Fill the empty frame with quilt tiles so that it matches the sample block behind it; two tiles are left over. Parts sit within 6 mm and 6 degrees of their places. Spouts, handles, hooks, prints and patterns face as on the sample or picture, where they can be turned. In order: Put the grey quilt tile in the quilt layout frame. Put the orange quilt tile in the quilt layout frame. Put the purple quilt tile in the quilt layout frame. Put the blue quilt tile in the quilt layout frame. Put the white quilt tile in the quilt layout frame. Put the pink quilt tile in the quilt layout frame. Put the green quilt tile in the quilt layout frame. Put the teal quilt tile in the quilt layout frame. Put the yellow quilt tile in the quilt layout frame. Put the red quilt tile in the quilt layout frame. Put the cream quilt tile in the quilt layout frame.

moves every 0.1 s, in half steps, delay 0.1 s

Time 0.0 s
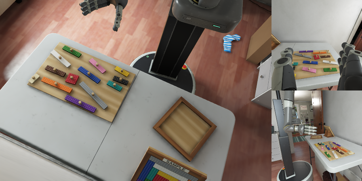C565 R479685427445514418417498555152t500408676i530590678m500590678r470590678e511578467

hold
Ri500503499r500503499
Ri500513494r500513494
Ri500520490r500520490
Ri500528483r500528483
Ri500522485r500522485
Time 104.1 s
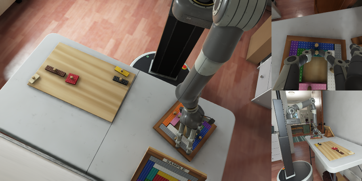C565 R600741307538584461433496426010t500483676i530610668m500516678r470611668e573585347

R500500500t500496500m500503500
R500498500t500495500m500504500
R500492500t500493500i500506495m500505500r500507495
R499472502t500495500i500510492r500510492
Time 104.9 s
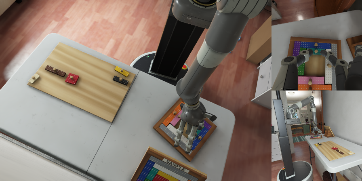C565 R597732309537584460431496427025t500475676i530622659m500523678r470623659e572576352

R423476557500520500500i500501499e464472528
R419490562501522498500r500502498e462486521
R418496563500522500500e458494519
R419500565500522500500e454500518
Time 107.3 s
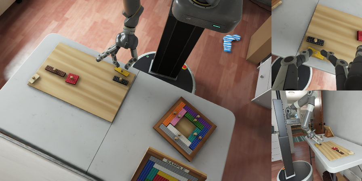C565 R507734394488584446401495515025t500475676i530625657m500523678r470623659e511584395

R501508498
R500502500
hold
hold
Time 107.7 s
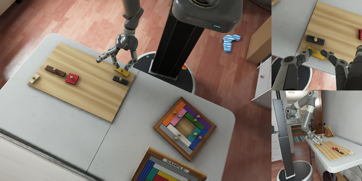C565 R508736394487584447401495516025t500475676i530625657m500523678r470623659e510586395

hold
R500508500
R503518500
R503520500
R502518501
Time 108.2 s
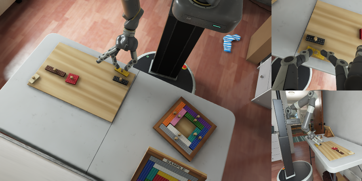C565 R508738394487584447401495516025t500475676i530625657m500523678r470623659e509588395

R500516500
R500514500t500505500m500495500r500502498
R500510500t500506500m500494500
R500506500
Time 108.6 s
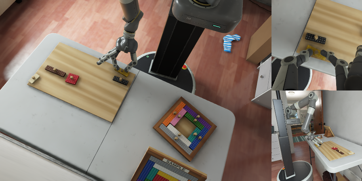C565 R508741394487584447401495516025t500475676i530625657m500523678r470623659e507592395

Rt500506500m500494500
Rt500505500m500494500
R500502500t500505500m500494500
Rt500501500m500497499
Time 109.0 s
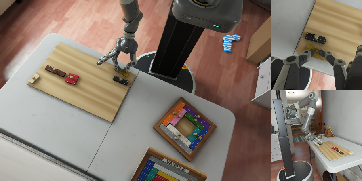C565 R508742394487584447401495516011t500482676i530625657m500516679r470622659e507592395

Rt500503498i500497503m500494497r500501499
Ri500494505r500498501
Ri500493506r500497502
Rt500503499r500498502
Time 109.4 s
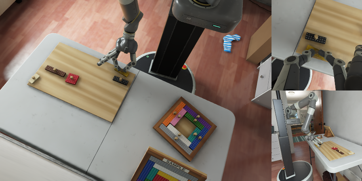C565 R508742394487584447401495516010t500482676i530621661m500515678r470619662e507592395

Ri500495504
Ri500496503r500502498
R500498500
R500484500
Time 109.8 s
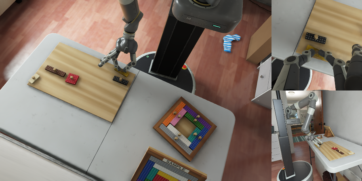C565 R508742394487584447401495516010t500482676i530615665m500515678r470615665e507592395

R501464496i500498502r500503498e519464492
R508440479e536436485
R518428456500502500500e553418482
R524440431500504500500i500503498e563426469
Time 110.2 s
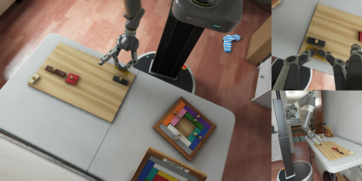C565 R508734392487584447401495516010t500482676i530614666m500515678r470614666e511584394

R531460411500504500500e565446456
R537478400500504500500e563464449
R538490399500504500500e558480449
R543498399498504499500e557488447
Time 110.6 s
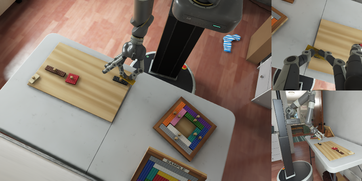C565 R515725374485584448402495519010t500482676i530615665m500515678r470616665e526571385

R547500400497506500500
R553498405499506502500
R558498409500504500500
R565500413500504500500e575496449
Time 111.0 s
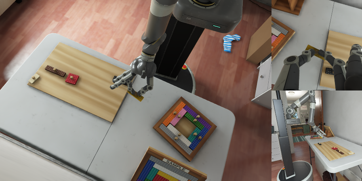C565 R527724349483584448403495524010t500482676i530615665m500515678r470616665e539569373

R571500418500506500500
R581498425500506500500
R586498435499506502500
R590500443499506502500
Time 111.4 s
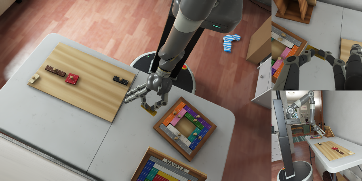C565 R544724332481584449404495528010t500482676i530615665m500515678r470616665e556567363

R595500449500504500500e598500469
R599500454500504500500e602500477
R599502457499504502500
R600508460500504500500
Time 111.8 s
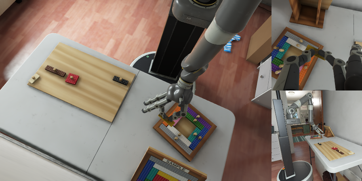C565 R565724320479584449405495532010t500482676i530615665m500515678r470616665e577567356

R595514459500504500500
R576526469500504500500
R552534481
R524530491
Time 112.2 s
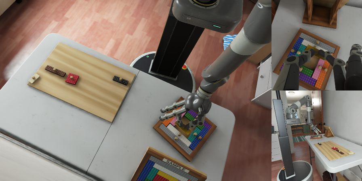C565 R584729313477584450406495535010t500482676i530615665m500515678r470616665e596571353

R505522496
R500514500
R498506499
hold
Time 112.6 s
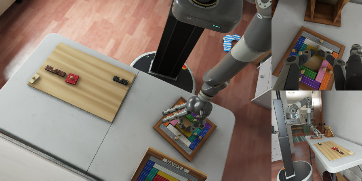C565 R586733312477584450406495534010t500482676i530615665m500515678r470616665e599577350

hold
R500508503
R503516502
R502520501
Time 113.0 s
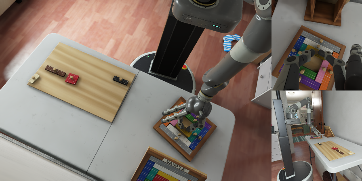C565 R586735312477584450406495534010t500482676i530615665m500515678r470616665e599578350

R500520500
R499520502
R498518499
R498514496
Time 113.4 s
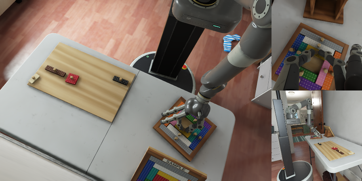C565 R586739312477584450406495534010t500482676i530615665m500515678r470616665e599582347

R496510495
hold
R497502500
hold
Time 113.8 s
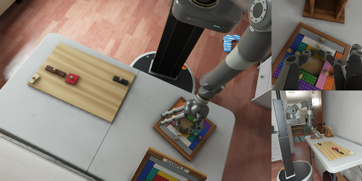C565 R586741311477584450406495534010t500482676i530615665m500515678r470616665e598584346

hold
hold
R500502500t500502499i500501499m500498499
Rt500501500i500501500m500499500
Rt500498500m500502500
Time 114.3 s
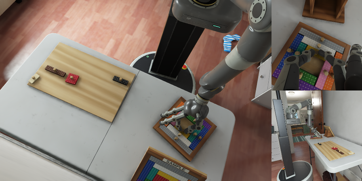C565 R586741311477584450406495534010t500482676i530615665m500515678r470616665e598585346

Rt500497500i500501499m500503500
Rt500495500m500504500
R498492499t500493500i500503498m500507500r500502498
R497470500t500495500i500506495r500505495
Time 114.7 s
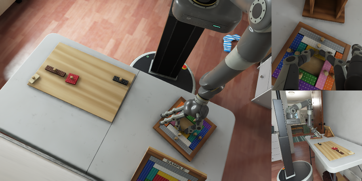C565 R586741311477584450406495534015t500479676i530615665m500518678r470616665e598585346

R491448506i500507495
R465438516500504500500t500499500i500505496m500501500r500505496e486440532
R438440529500508500500i500505496r500505496
R419458539500512500500r500505496
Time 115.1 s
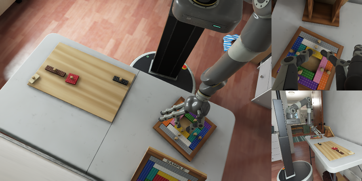C565 R582732313477584450407495536025t500475676i530621660m500523678r470616665e596575351

R409478542500514500500r500505496
R403492543499516502500i500501499r500505496
R402498544499516502500i500502498r500505495
R404500545500516500500
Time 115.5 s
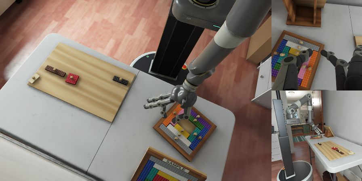C565 R562725322471583453411495545025t500475676i530623659m500523678r470621660e583569355

R405500547500518500500
R404500545499518502500i500503497e440504510
R404500545499518502500e440504513
R405500544499518502500e438504519
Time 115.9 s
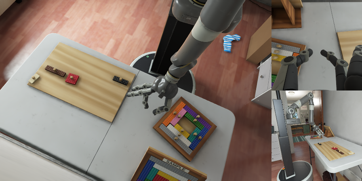C565 R543725331466583456417495555025t500475676i530622659m500523678r470624657e568569357

R404500545499518502500e439504522
R405500544499518502500e442502524
R403500543499518502500e444502525
R405500544500518500500e447502528
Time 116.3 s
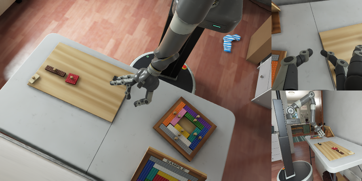C565 R519725343459582461426495567025t500475676i530622659m500523678r470625657e554570362

R404500545500520500500
R404498545499520502500
R404498545500518503500
R405500544502518501500
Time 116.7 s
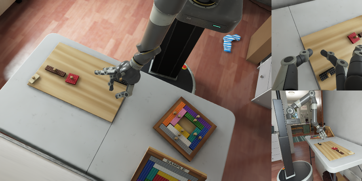C565 R500725351454582466436495576025t500475676i530622659m500523678r470625657e541571369

R405500544500518500500e458508529
R404500545499516502500e460510530
R404500545499516502500
R405500544499516502500
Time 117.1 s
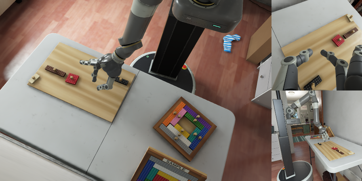C565 R478725361449582473447495584025t500475676i530622659m500523678r470625657e532573376

R405502544499516502500
R407510545502516501500
R412518541502514501500
R432528531499510502500e465540514
